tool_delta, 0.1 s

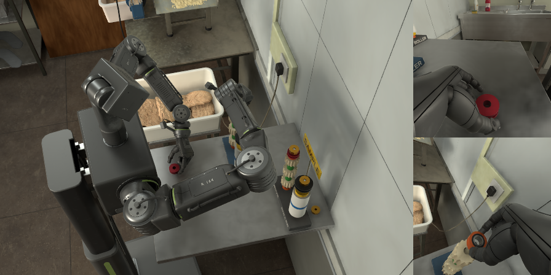R 49 1199 1008, -16 98 14, 65 0 76, 13, tips 13 21 104, 13 57 105, 6 37 53, -9 36 48, -18 35 43. L -180 1456 923, -48 78 -40, -63 0 77, 34, tips 13 -7 104, 13 -71 106, 6 -36 62, -8 -34 55, -18 -33 50. Base. Camera 1476, -3 81 59, 100 4 0

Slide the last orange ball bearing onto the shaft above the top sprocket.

R497500515500500500487t504534485i506468484m500500500r500500499l501499501 L498500506500500500500t501500500i500500500m500500499r500500500l500500500
